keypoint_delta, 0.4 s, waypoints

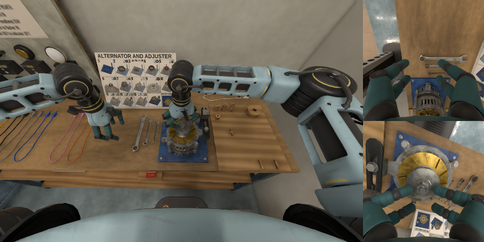R -1 426 291, -1 100 1, -95 0 -32, 31, tips 19 -25 109, 19 23 109, -19 22 109, -19 -22 109. L -258 413 253, 0 100 1, 1 -1 100, 55, tips 19 35 132, 19 -36 131, -19 -35 131, -19 35 131. Base. Head 0 54. Camera 576, 0 81 58, 100 0 0

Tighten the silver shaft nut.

R500495500496500499504500502t500501500i500500500m500502500r500499500 L500500500501500496501500505t500501500i500500500m500500500r500500500 B500499500 E500500
